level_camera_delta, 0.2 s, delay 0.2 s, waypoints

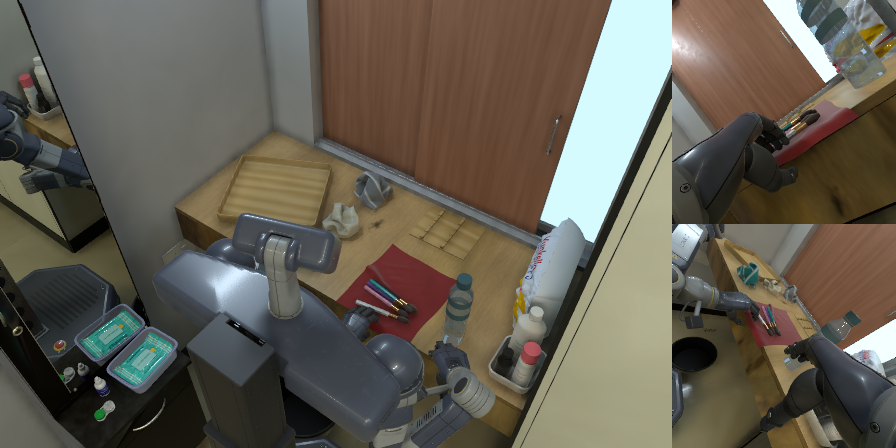R 232 1302 751, -2 98 20, -11 -20 97, 96, tips 15 -12 123, 21 106 124, 4 106 125, -13 107 122, -28 104 102. L 80 1439 987, 43 71 56, -42 71 -56, 35, tips 15 -22 124, 21 -72 125, 4 -72 125, -12 -73 122, -28 -75 109. Base. Camera 2235, -1 72 70, 100 1 0

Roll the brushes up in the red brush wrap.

R500500500501499500500 L504502504507500495499t500500500i500500500m500501500r500500500l500500500 B500500501
